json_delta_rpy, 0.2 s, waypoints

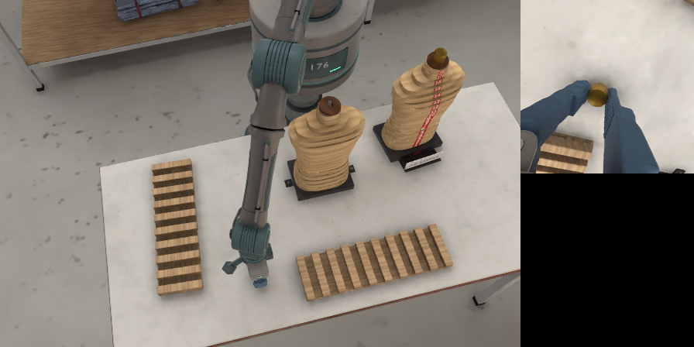R 642 -359 15, -1 0 -100, -100 5 1, 30. Base. Camera 1042 -409 1283, -47 10 -88, 29 96 -5

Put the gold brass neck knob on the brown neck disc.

{"arm": {"position": {"x": 0.1, "y": -0.1, "z": 10.1}, "rotation": {"roll": 0.0, "pitch": -0.1, "yaw": 0.0}, "grip": 0.00}, "base": {"forward": 0.0, "left": -0.1, "turn_left": 0.0}}
